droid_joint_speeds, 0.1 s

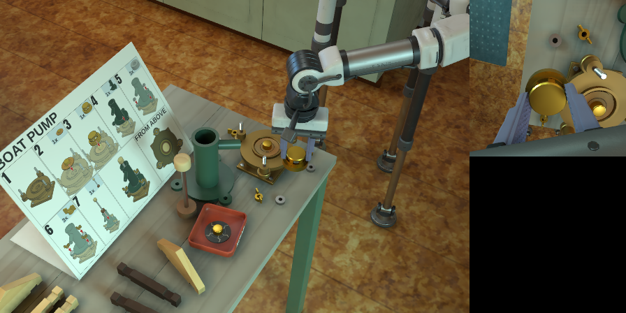R joints -40 99 98 109 84 80 -78, 701 -115 869, 0 1 -100, 16 -99 -1, 42. Torso joints 622. Camera 1557 1 1787, -65 -19 -74, -29 96 0

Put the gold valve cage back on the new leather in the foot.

[0.18, 0.09, -0.07, 0.39, -0.04, -0.01, -0.56, 0.71, 0.000]
